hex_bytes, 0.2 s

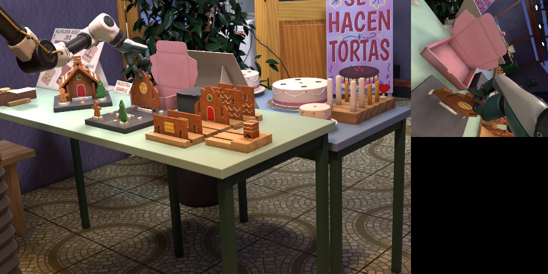R -251 381 2116, 27 94 -22, 71 -4 70, 2, tips 15 35 124, 24 52 125, 6 53 125, -9 41 57, -21 38 54. Base. Camera 536, -2 29 96, 100 7 0

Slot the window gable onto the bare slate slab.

81480283B800800800FFF800800800800800800800800800800800800800800800800800800
